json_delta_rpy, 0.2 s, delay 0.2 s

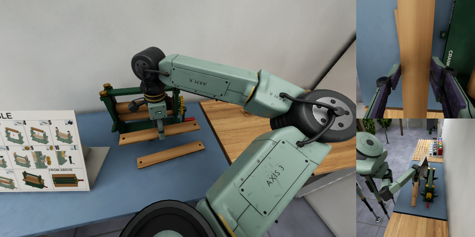R 567 -7 153, 0 -1 -100, 100 7 0, 49. Base. Camera 237 -15 513, 72 -13 -68, -18 -98 0

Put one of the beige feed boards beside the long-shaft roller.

{"arm": {"position": {"x": 13.8, "y": 18.5, "z": 2.6}, "rotation": {"roll": 0.2, "pitch": -0.1, "yaw": -1.0}, "grip": 0.33}}
